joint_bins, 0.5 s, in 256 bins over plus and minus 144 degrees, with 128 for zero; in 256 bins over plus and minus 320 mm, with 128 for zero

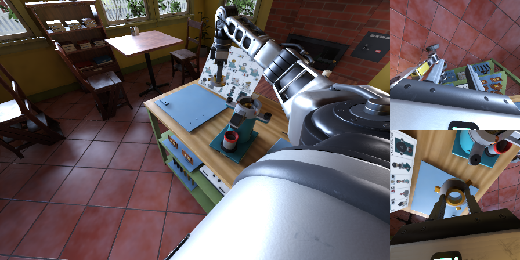R joints 70 59 -45 55 -115 106 -51, 482 -542 1042, 0 0 -100, -64 77 0, 44. L joints 70 62 -69 124 -96 98 -60, 359 240 1003, 0 0 -100, 87 -50 -1, 52. Torso joints 470. Base. Head -42 47. Camera 99 -54 1342, 51 -46 -73, -67 -74 0

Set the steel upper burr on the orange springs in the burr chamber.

128 128 128 128 128 128 128 77 128 128 128 128 128 128 128 120 128 77 128 128 128 128
